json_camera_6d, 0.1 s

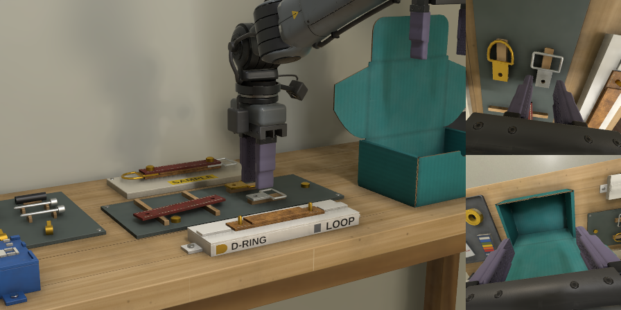R 340 -171 1148, 0 97 25, -86 13 -49, 94. L 39 35 1128, 0 97 25, 49 22 -84, 33. Base. Camera 358, 0 -97 -25
{"right": {"position": [0.340, -0.171, 1.148], "rotation": [0.508, 0.213, -0.834, -0.861, 0.129, -0.492], "gripper": 0.094}, "left": {"position": [0.039, 0.035, 1.128], "rotation": [0.871, -0.124, 0.476, 0.492, 0.216, -0.843], "gripper": 0.033}, "base": [0.000, 0.000, 0.000]}

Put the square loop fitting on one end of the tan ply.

{"right": {"position": [0.340, -0.171, 1.148], "rotation": [0.508, 0.213, -0.835, -0.861, 0.129, -0.491], "gripper": 0.094}, "left": {"position": [0.039, 0.039, 1.128], "rotation": [0.870, -0.125, 0.477, 0.493, 0.216, -0.843], "gripper": 0.033}, "base": [0.000, 0.000, 0.000]}
